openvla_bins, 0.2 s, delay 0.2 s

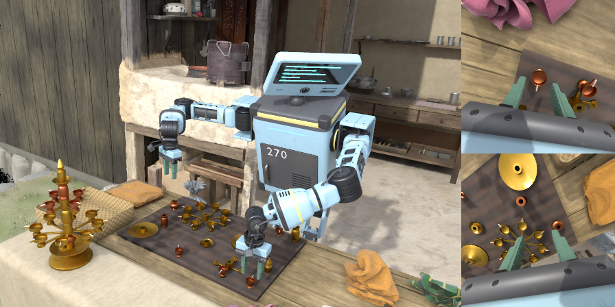R -265 90 1657, -4 94 34, -66 -28 70, 50. L 72 409 1296, -5 93 35, -89 -20 42, 46. Base. Camera 900, 5 -94 -34

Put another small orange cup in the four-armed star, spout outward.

128 128 128 127 129 130 117 128 128 128 128 128 128 107 128 128 128
